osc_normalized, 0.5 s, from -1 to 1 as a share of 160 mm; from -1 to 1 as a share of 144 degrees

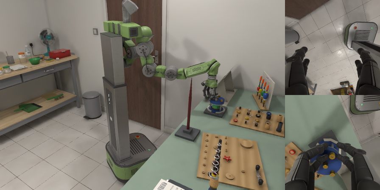R 441 -552 128, 0 0 -100, 5 100 0, 19, tips 18 -17 146, 18 18 147, -18 18 146, -18 -18 146. L 37 471 124, 0 0 -100, 0 -100 0, 126, tips 18 74 147, 18 -74 147, -18 -74 147, -18 74 147. Base. Camera -688 -1599 820, 42 81 -41, 88 -48 -3

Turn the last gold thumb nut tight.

[0.000, 0.000, 0.000, 0.000, 0.000, 0.000, 0.87, 0.000, 0.024, 0.000, 0.000, -0.043, -0.006, 0.000, -0.030, -0.006, 0.000, 0.025, -0.004, 0.000, 0.000, 0.000, 0.000, 0.000, 0.000, -1.00, 0.000, 0.000, 0.000, 0.000, 0.000, 0.000, 0.000, 0.000, 0.000, 0.000, 0.000, 0.000, 0.000, 0.000, 0.000]
